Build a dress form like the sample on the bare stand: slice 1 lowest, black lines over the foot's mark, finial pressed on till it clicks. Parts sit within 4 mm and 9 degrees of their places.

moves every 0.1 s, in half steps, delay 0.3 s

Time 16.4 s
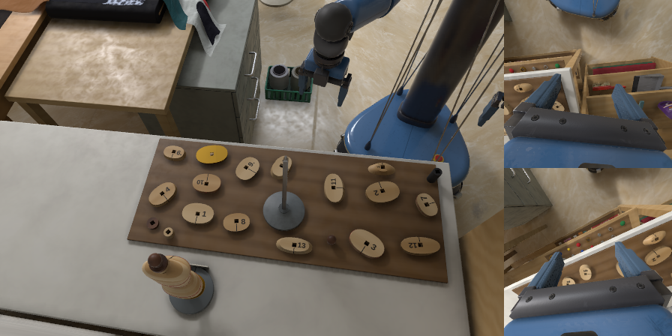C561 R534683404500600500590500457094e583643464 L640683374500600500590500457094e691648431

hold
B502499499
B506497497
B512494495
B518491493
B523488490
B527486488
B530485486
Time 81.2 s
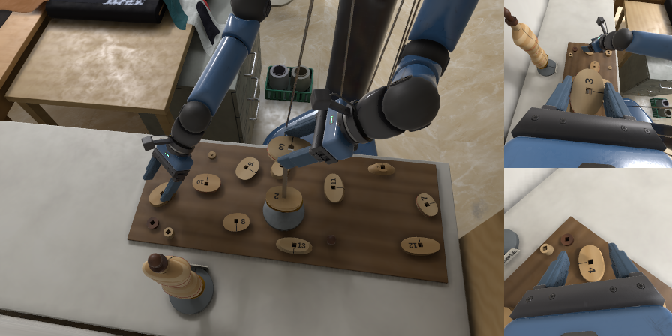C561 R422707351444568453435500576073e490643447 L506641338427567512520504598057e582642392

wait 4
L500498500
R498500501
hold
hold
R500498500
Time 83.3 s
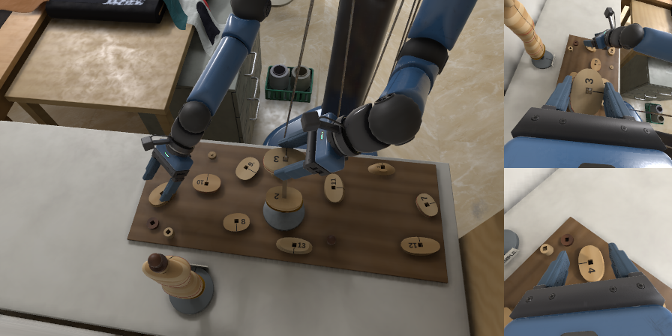C561 R422706351444568453435500576073e490643447 L504651338428568511515499599057e582643395

L500590500
L500584500
L500572500
L500560500
L500550500
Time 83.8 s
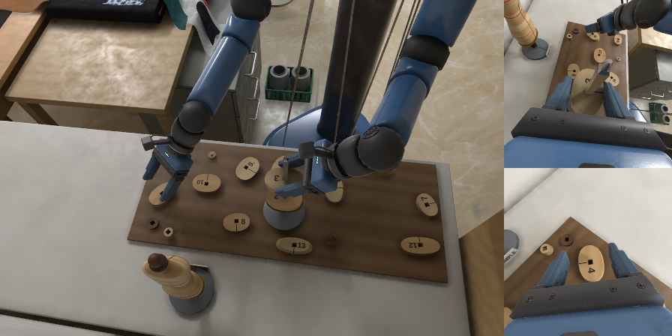C561 R422706351444568453435500576073e490643447 L504674338428568512515499599057e585645400

L500538500
L498524501
L498514501499500498518
hold
hold
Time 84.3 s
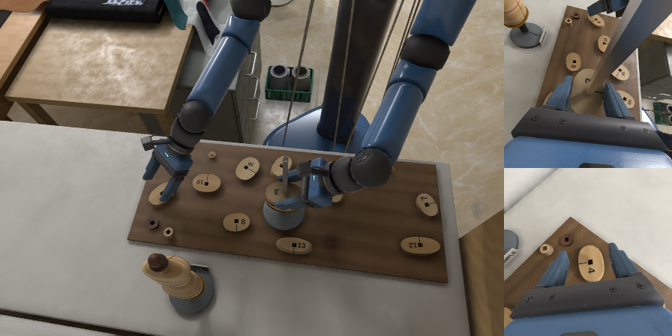C561 R422706351444568453435500576073e490643447 L504690338428568511515499599057e586646401

hold
hold
hold
hold
hold
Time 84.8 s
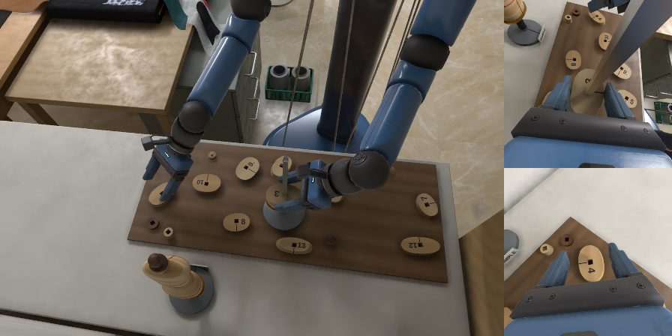C561 R422706351444568453435500576073e490643447 L504691338428569511515500599068e586646401

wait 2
R500514500 L514486498
R500530500500498500500 L528472497
R501538502 L530470496
R502536501 L524474496
R502526499 L514484498
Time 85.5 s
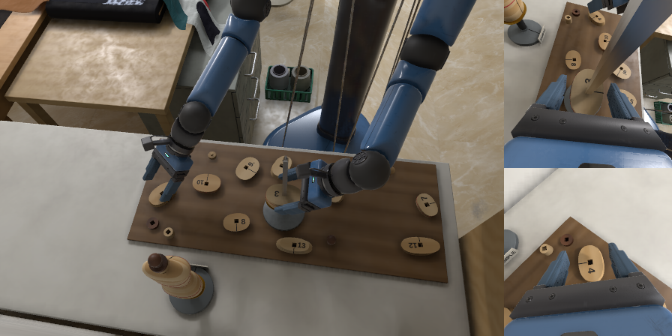C561 R422708351444568453435500576073e489642446 L505690338428569511515499599075e586646401

R500516500500500500478
R500508500
hold
R500500500
hold
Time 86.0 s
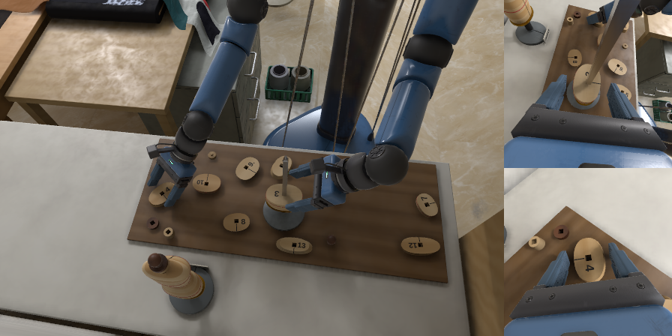C561 R422716351445568452434500575073e487641443 L510685337428569511515499599075e588646402

hold
R500500500500500500492
hold
hold
R499482502 L527498493495500497500
R502462499499504498500 L556498485490500492500
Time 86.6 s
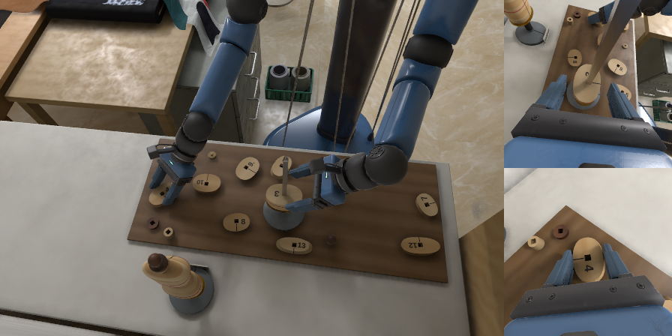C561 R422716351445568452434500575055e487640442 L510685337428569511515499599075e588646402

R513446488490518484500 L578506481482500488500
R525442477480534466500 L587516479477500485500
R534446472475548453500 L578518483480500487500
R540454473473558445500 L560514486485500490500
R546462477474562443500 L533508491490500492500
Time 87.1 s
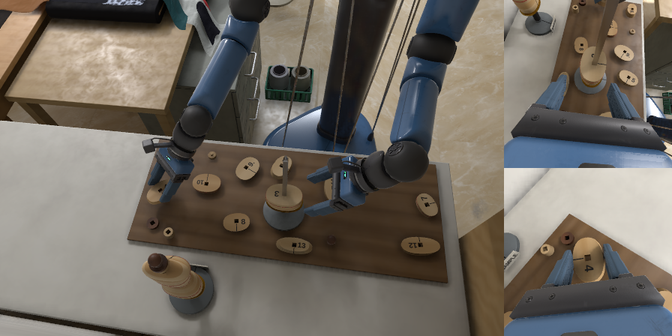C561 R424708349446570454442509581055e489642445 L523686333433574504515509598075e591647405

R547466481478562442500
R548466485481562443500
R551464488483562443500
R553460490487562443500
R553458490491564442500
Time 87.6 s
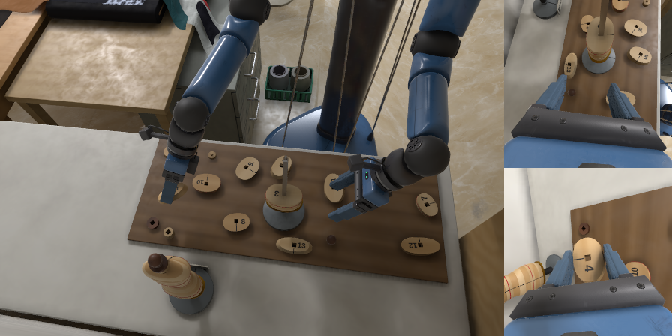C561 R436696343463584461508544589055e489639440 L534688331438578496516518597075e595649409

R553454488493564444500
R553452490496562445500
R553446490500562444500
R552442492502562446500
R552436492506560447500
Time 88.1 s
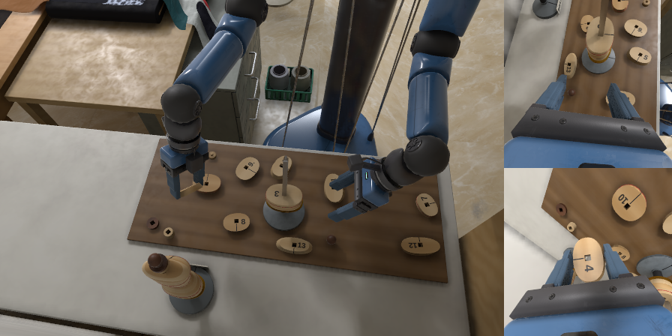C561 R451685340489594466576530558055e487636434 L534688331438578496516517597075e594649409

R554434492508558446500
R552430492513558449500
R552430494518556450500
R552430494520554451500
R552430494522554453500
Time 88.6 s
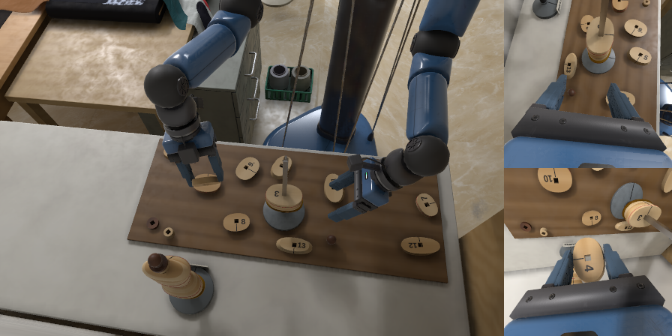C561 R465668338519593468598482505055e485632429 L534688331438578496516517597075e594649409

R555432496527552453500
R555434498531550454500
R556440500534548456500
R556448500539548459500
R558458501543546459500
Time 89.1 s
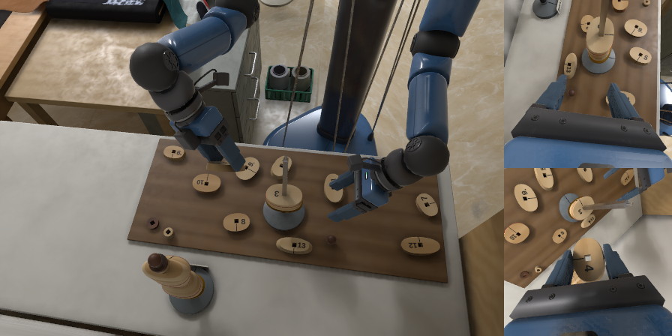C561 R480649336544586472570448451055e483627423 L534688331438578496516517597075e594649409

R558468501548546462500
R558484501551544466500
R559498503552542470500
R552512502547536475500
R542522503540530481500
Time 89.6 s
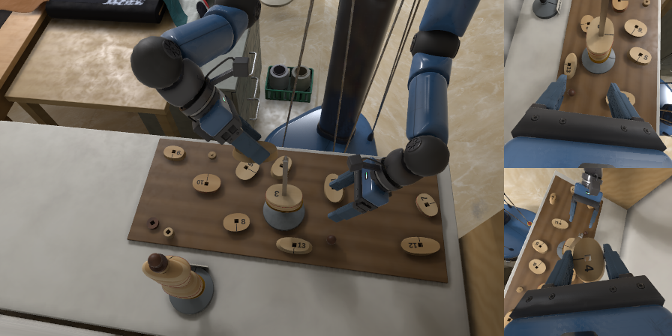C561 R496637337563575481519461410055e484623418 L534688331438578496516517597075e594649409

R530526504530522488500
R519526503519514493500
R509516502510506497500
hold
hold
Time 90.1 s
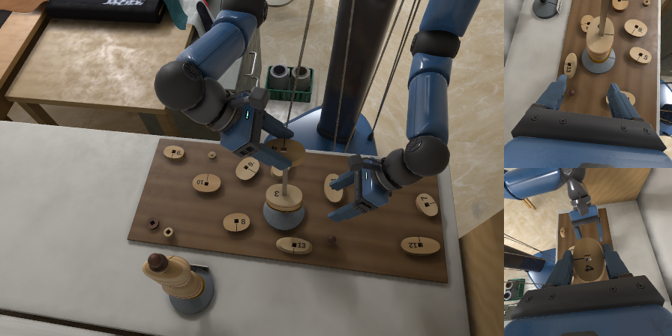C561 R508642337572568489488496401055e487624417 L534688331438578496516517597075e594649409

R498508501500500500500
R498516501
R498520501
R498520501
R500528500
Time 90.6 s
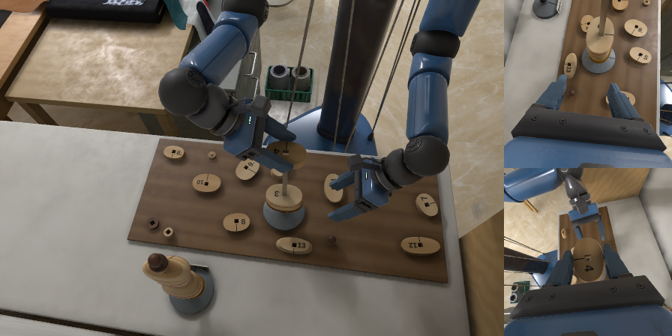C561 R508645337573568490486499401055e488624418 L534688331438578496516517597075e594649409

R500538500
R498556501
R498574501
R498590499
R498594499
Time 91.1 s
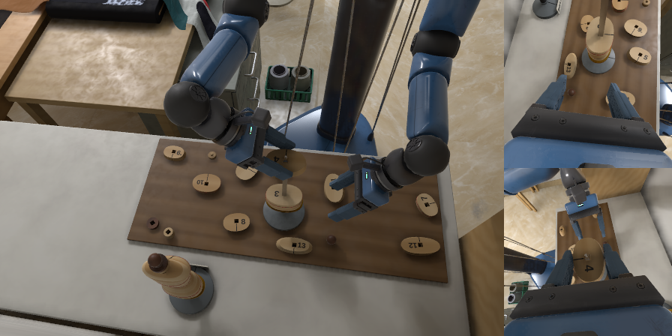C561 R508653337573568490487499401055e488625419 L534688331438578496516518597075e594649409

R498588501
R498578501
R498564501
R498552501
R498536501
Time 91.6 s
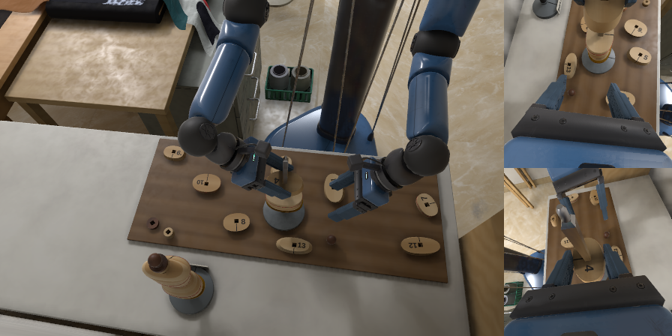C561 R509677338573567490487499401055e488626419 L534688331438578496516518597075e594649409

R498522501501500502518
R498510501
hold
hold
R500500500
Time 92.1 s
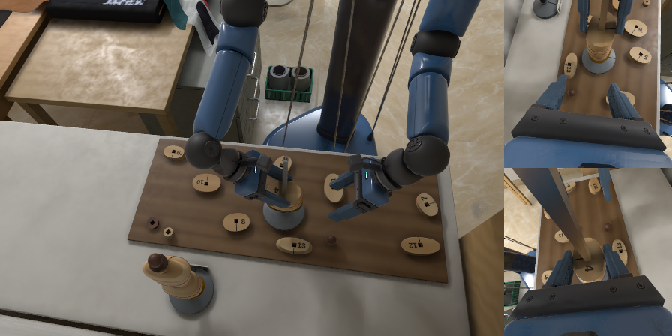C561 R509688338573568490487500401055e487622416 L534688331438578496516517597075e594649409

hold
hold
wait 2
R486484502 L516504500498504492500
R471470506498498499500 L529506500494506487500
R454464514490488501500 L521504501495504491500
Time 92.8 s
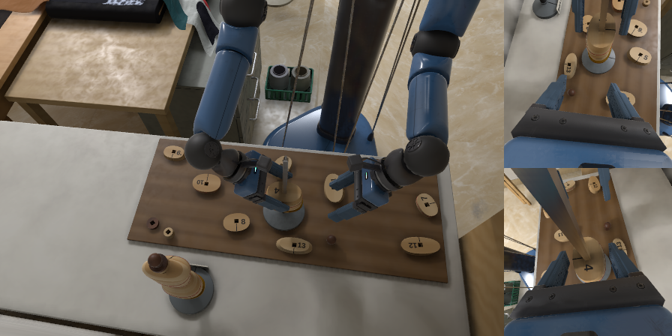C561 R508688337572568490487500401073e487622416 L534688331438578496516517597075e594649409

R449468524478472502500
R453482531464456504500
R462496537456444506500
R472506541455438508500
R479510539454434512493
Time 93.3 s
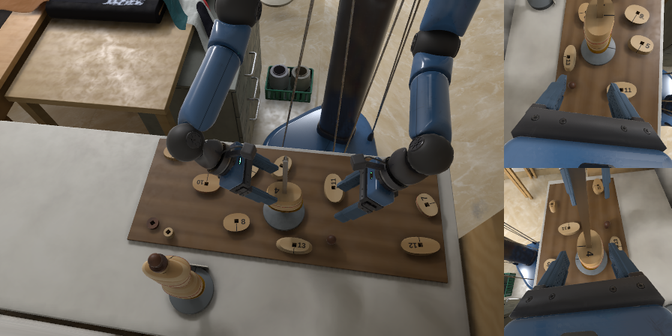C561 R499681340573568491497491400073e483623418 L538690331443582496520519596075e595649410

R488514539456432514500
R492516539459430515500
R498520538460426521500
R503522534464424526500
R509526533469424531500
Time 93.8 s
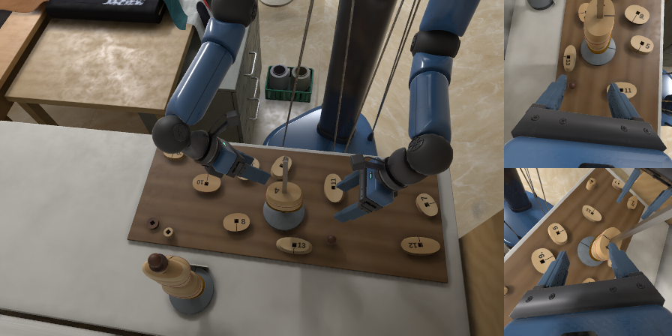C561 R492683351568573504553454428073e482625421 L538690331443582496520519596075e595649410

R512526530471424537500
R516524527472426543500
R519522524476428548500
R518518522477430552500
R513512519475430554500
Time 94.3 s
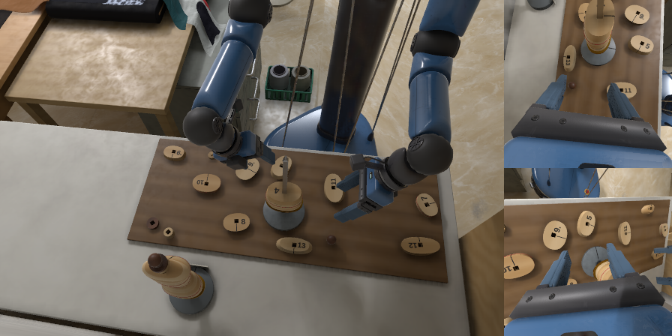C561 R493690360538591516592462499066e492633428 L538690331443582496520519596075e595649410

R509510518479428551500
R506510515482426548500
R505510511488424547500
R503512510495422545500
R502518508503420541500
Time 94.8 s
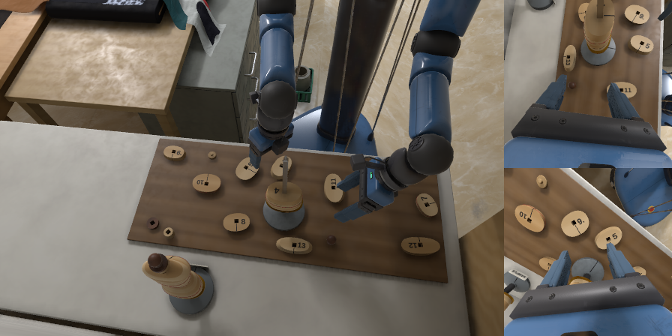C561 R497694366483599501575513564066e506644445 L538690331443582496520519596075e595649410

R503522505507420540500
R507522504511422541500
R510522506513422540500
R514522505515422540500
R518520504515426540500
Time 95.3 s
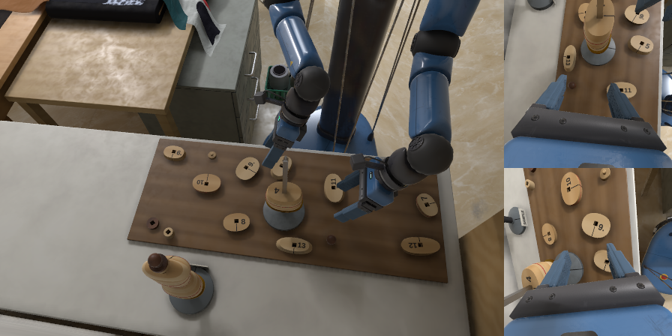C561 R498698368455585472501532595066e509649463 L538689331443582496520519596075e595649410

R521518503512434536500
R523514502508444529500
R520510499506458523500
R516508498502470516500
R510506499500484508500
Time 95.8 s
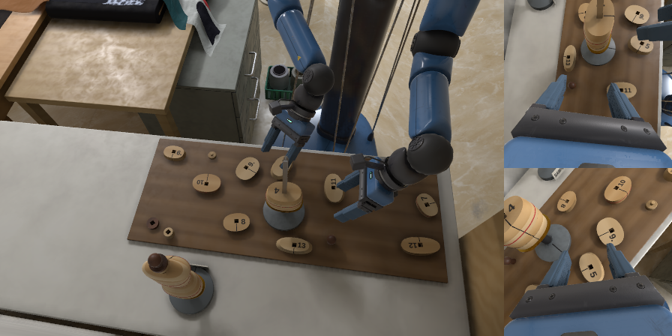C561 R502704369454572449431507572066e507650475 L538689331443582496520519596075e595649410

hold
hold
hold
R500516500
R500530500499498498500
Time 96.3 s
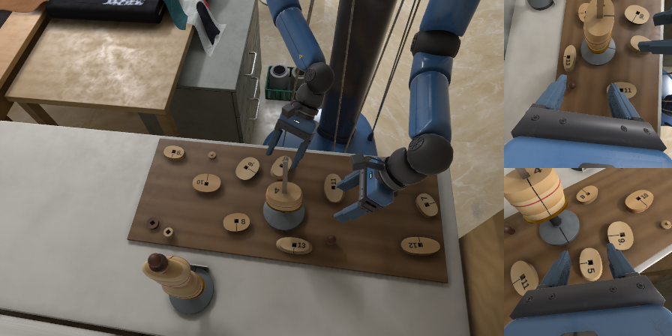C561 R506706369458568440415495553066e506650479 L538689331443582496520519596075e595649410

R500536500
R501538502
R500528500
R500514500500500500480
R500506500
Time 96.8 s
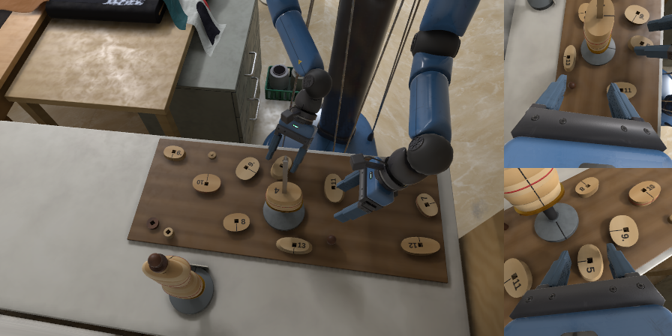C561 R505712369459568439415495552066e506650478 L538689331443582496520519596075e595649410

R500504500
hold
hold
hold
hold
